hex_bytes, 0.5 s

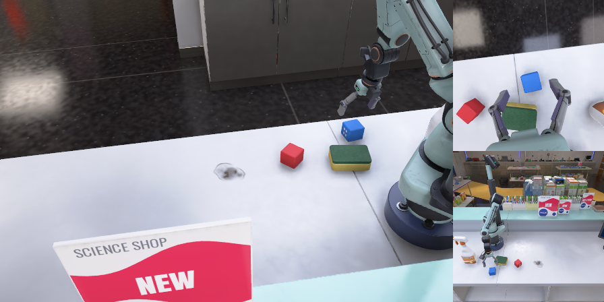R 305 627 861, -8 95 29, 96 0 27, 74. Camera 721, -3 66 75, 100 5 0

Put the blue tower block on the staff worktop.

7E780985D80A81F803322
